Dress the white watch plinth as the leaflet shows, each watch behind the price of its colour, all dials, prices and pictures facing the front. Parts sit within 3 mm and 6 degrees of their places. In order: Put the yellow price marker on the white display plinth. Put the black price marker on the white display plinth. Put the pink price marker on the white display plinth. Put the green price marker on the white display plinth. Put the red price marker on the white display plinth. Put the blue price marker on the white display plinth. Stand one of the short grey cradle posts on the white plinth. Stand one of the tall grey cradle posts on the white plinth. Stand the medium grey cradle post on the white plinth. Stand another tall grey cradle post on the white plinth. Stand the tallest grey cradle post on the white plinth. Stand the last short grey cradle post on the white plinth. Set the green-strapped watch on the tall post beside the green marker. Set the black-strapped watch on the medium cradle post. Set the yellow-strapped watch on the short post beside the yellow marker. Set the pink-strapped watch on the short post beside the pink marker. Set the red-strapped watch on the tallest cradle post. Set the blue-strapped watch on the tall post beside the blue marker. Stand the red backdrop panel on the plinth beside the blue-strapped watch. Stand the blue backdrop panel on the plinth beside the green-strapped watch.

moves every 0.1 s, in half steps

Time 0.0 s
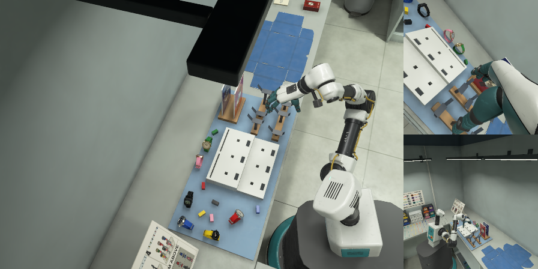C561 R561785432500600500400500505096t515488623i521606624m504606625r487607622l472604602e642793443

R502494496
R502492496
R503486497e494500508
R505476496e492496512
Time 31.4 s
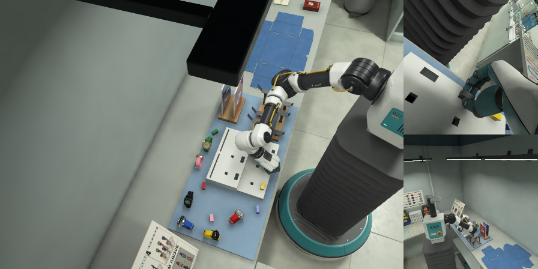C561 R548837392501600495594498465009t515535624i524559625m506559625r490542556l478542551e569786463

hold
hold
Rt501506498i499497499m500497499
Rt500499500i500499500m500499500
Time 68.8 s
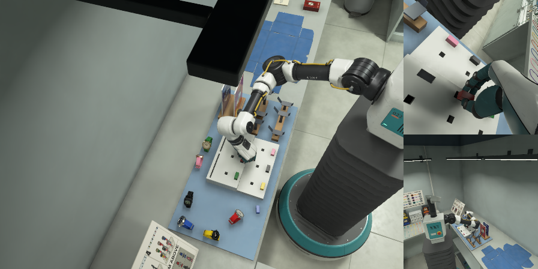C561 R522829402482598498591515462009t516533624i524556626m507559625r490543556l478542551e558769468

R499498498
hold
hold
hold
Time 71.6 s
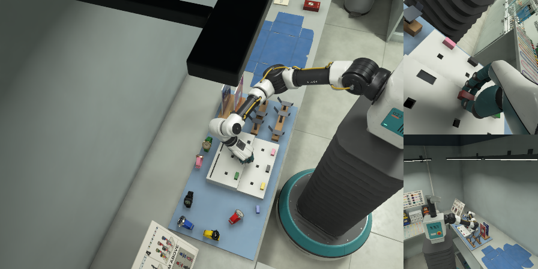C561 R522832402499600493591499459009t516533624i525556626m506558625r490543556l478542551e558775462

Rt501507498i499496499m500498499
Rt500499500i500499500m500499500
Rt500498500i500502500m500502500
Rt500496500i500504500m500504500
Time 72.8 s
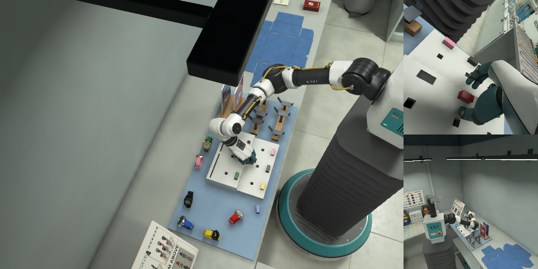C561 R521832402498600494591499458044t515517624i524576625m506576625r490540565l479539559e558775463

R503468479501510502500r500500501
R506470455502524506500
R511480430505538509500
R518490411503548510500
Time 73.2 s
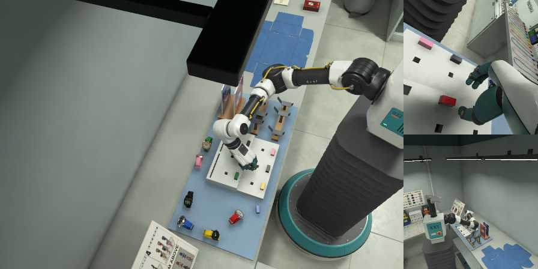C561 R522827394494600497583503445044t516517624i524576625m506576625r490540566l479539559e558775462

R523500401501556510500
R525506400498558510500
R527508403495558510500
R528510404492560509500
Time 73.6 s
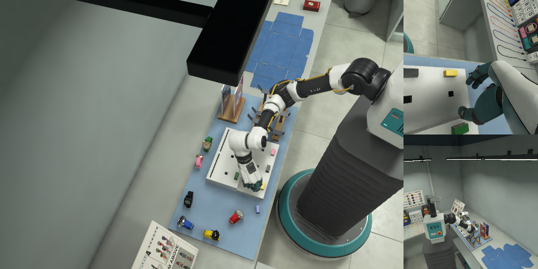C561 R526828374487599500555507416044t516517624i524576625m506576625r490540566l479539559e566789453

R530510409491560508500
R529510414489558509500
R526512423491554508500
R524514432491548508500
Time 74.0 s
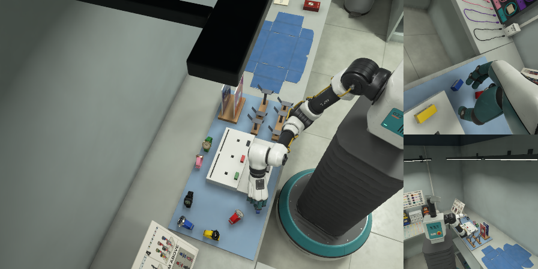C561 R532831354482598500511502401044t516517624i524576625m506576625r490540566l479539559e584806435

R518516447495538507500
R514518467497524505500
R507514483498512504500
R505510496
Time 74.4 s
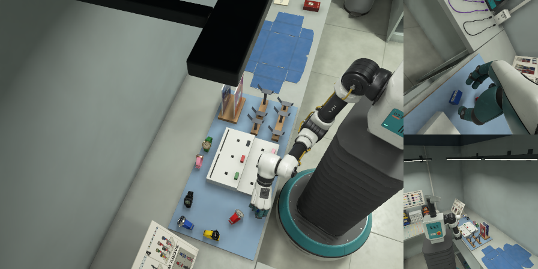C561 R534835348479598501496500400044t516517624i524576625m506576625r490540566l479539559e597811424

hold
hold
hold
hold
R502512499500496500500
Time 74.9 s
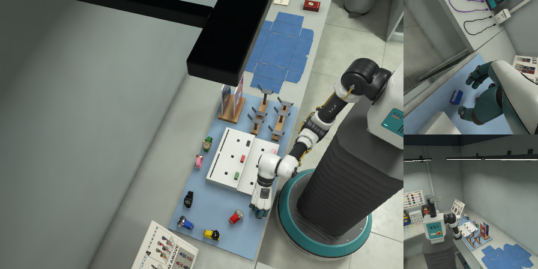C561 R534835348479598501496500400044t516517624i524576625m506576625r490540566l479539559e598811423

R502526499500494500500
R503532500
R503526500
R503520500
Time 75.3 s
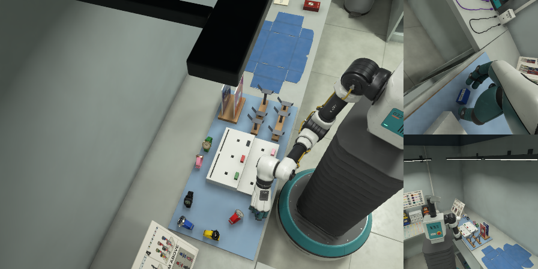C561 R534842348479598500498500400044t516517624i524576625m506576625r490540566l479539559e599811424

R502510499
R502502499
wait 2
R503498500t499505500i500496500m500495500
hold
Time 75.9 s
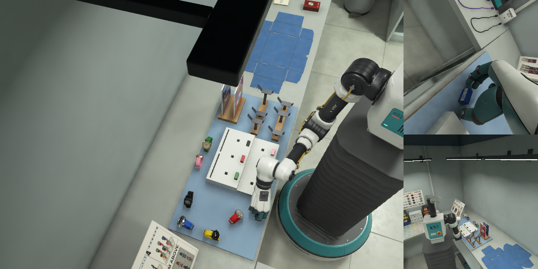C561 R534843348479598500498500400042t515518624i524575625m506575625r490540566l479539559e599811424

Rt500505500i500496500m500495500
Rt500504500i500496500m500495500
Rt500504500i500496500m500495500
Rt500504500i500496500m500495500
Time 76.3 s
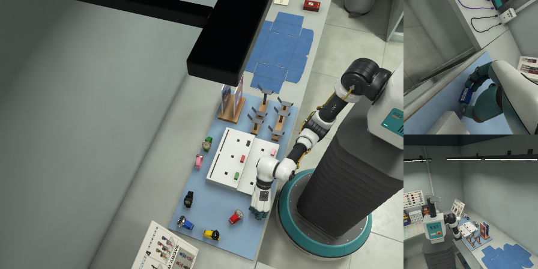C561 R534843348479598500498500400030t515524624i524570625m506568625r490540566l479539559e599811425

Rt500504500i500496500m500495500
Rt500500499i500496500m500499500
Ri500496500
R502498499t500506499i500499500m500497499
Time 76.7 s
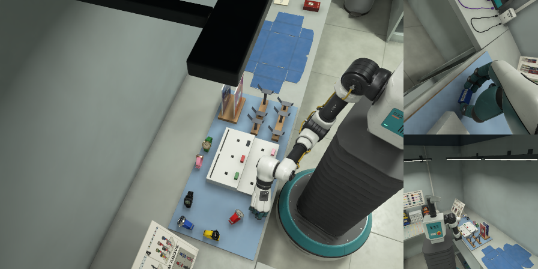C561 R534843348479598500498500400028t515523624i524566625m506567626r490540566l479539559e599811424

Rt501512498i499498499m500495498r500501498l500501498
Rr500500497l501500497
R502490499i499497499m500495498l501500497
R500476497500498500500m500494498r500500497l501500497
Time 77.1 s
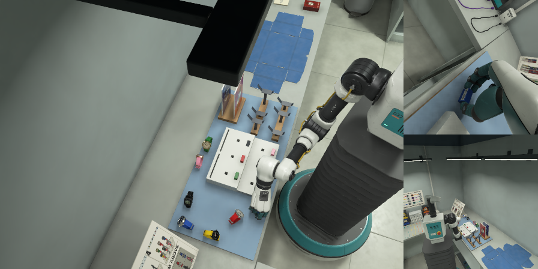C561 R534843348479598500498500400026t515526624i524567625m506566626r490540563l479539557e599811424

R492458488498494501500i500496499r500500497
R480442477498488504500t500510498l500500498
R471434469497482505500r500500497l500500498
R466430463497478505500t500511498i499496499l500500498
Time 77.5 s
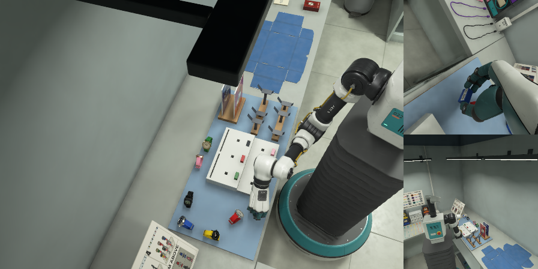C561 R531832344477597497506498400026t515526624i524567625m506566626r490540560l479539554e592809421

R467438465497480505500r500501497l500501498
R475450471495484504500
R487466482497488503500t501512497i499495499m500493498l500501499
R496482493r500501499l500501499
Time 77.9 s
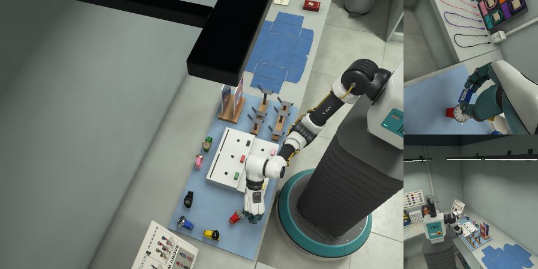C561 R525822338475596492519496402025t515526624i524567625m506566626r490541558l479540552e583805415

R502494499
Rt500512497l500501499
Ri499494499m500492497r499501499l500501499
hold
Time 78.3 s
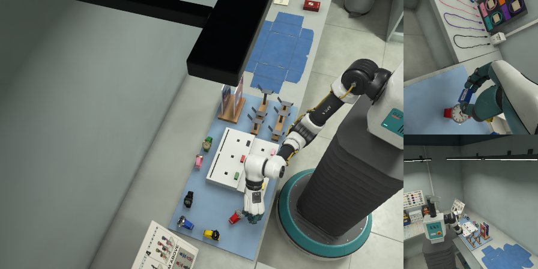C561 R524822338475596491519496402025t515526624i523567625m506566626r490542556l478542551e582805415

Rr499501499
Rr500501499
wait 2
B500501498
B500504491
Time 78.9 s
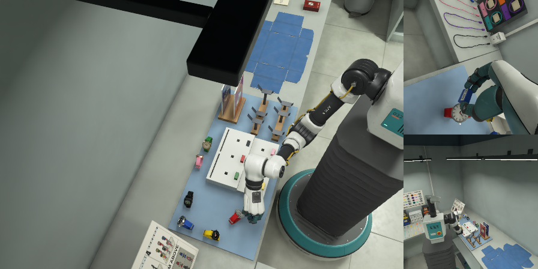C561 R524822338475596492519496402025t515526624i523567626m506566626r490543556l478542551e583805415

B500508481
B500513470
B499517461
B499522452
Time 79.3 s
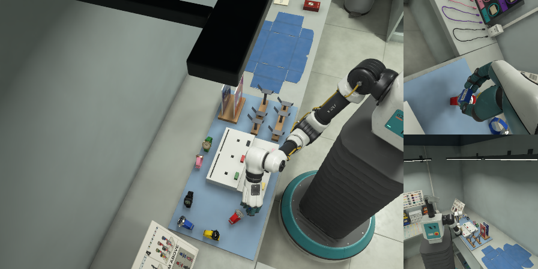C561 R524822345474596494511496401025t515526624i523567626m506566626r490543556l478542551e588805417

R506496500 B500525444
B500528436
B500531429
B501534425
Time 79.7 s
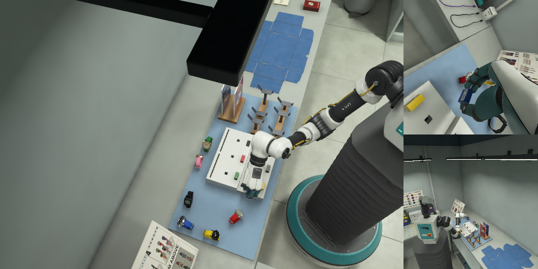C561 R526822365473596499491496401025t515526624i523567626m506566626r490543556l478542551e601805422

B501536420
B501536418
B501536417
B501537417
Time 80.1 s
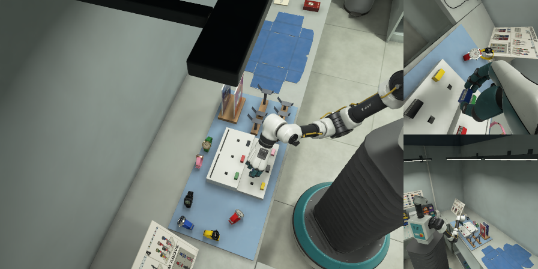C561 R533822386474596505467496406025t515526624i523567626m506566626r490543556l478542551e619805423

B501536419
B500535421
B500533424
B500531430
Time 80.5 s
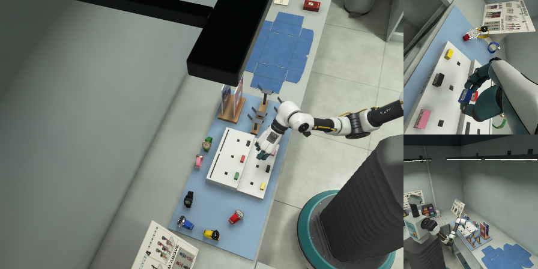C561 R543822404476596511447496416025t515526624i523567626m506566626r490543556l478542551e637805421

B501528436
R499498498 B500525443
B500521453
B500517462
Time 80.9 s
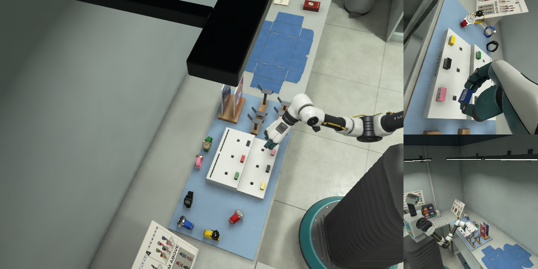C561 R553822415478596515434496425025t515526624i523567626m506566626r490543556l478542551e649805417

B500512472
B499508481
hold
hold
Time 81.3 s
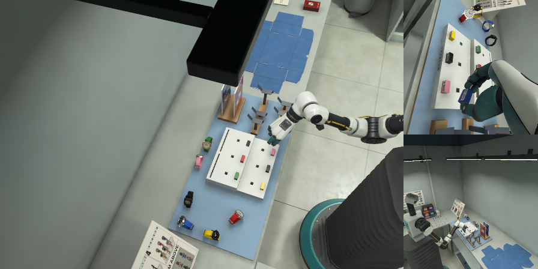C561 R556822418478596516431496428025t515526624i523567626m506566626r490543556l478542551e653805415

hold
hold
hold
hold
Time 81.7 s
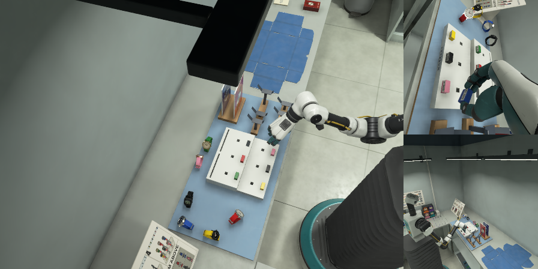C561 R556822418479596516431496428025t515526624i523567626m506566626r490543556l478542551e653805415

hold
hold
hold
R479500503500490503500
R451502505501480507500
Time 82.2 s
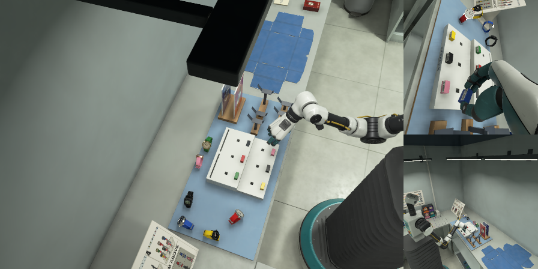C561 R555822418477596515433496426025t515526624i523567626m506566626r490543556l478542551e651804415

R426504509501468510500
R410508512500462513500
R408512513500462516500
R421516510500468513500
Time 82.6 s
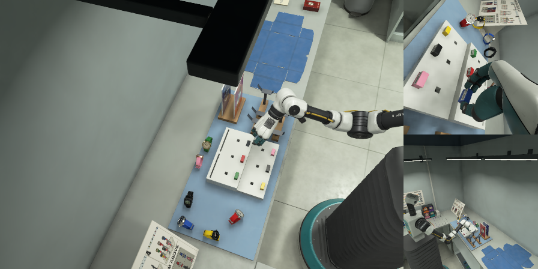C561 R539824420468594509451492413025t515526624i523567626m506566626r490543556l478542551e636795417

R451518505501478510500
R476518502501488507500
R494514500
hold
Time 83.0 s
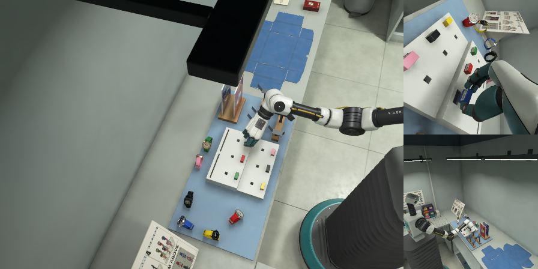C561 R529829421462592504464489407025t515526624i523567626m506566626r490543556l478542551e628789417

hold
Rt499512497i500495498
hold
R507496496 B502499500
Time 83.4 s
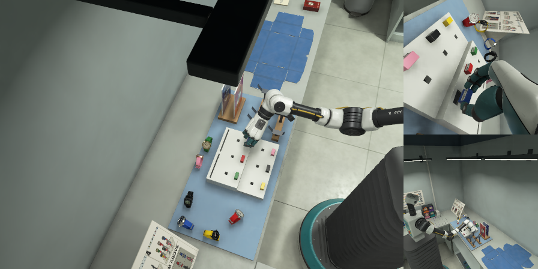C561 R529829421461592505463489408025t515526624i524566625m506566626r490543556l478542551e628789417

R515496493 B506498500
R518498493 B509498500
R518500493 B510497500
R516498491 B509497500
